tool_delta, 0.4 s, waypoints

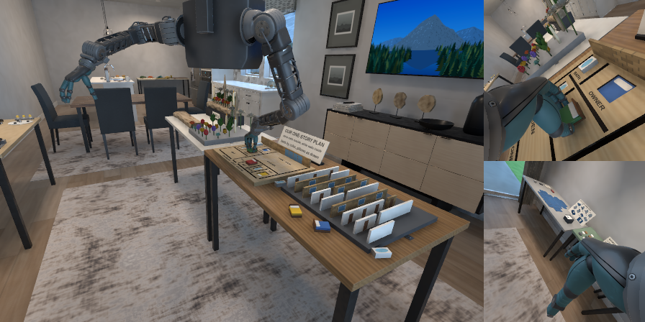R -699 160 1109, 0 100 0, -53 0 -85, 96, tips 15 -12 123, 21 106 124, 4 106 125, -13 107 122. L 69 507 1471, -3 100 -1, 46 0 -89, 35, tips 15 -20 124, 24 -70 125, 6 -70 125, -10 -42 56. Base. Camera 1366, 1 37 93, 100 -2 0

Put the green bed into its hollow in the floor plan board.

R500500500 L500501500500500500502t500502500i501498500m500498500r500500500 B500500500
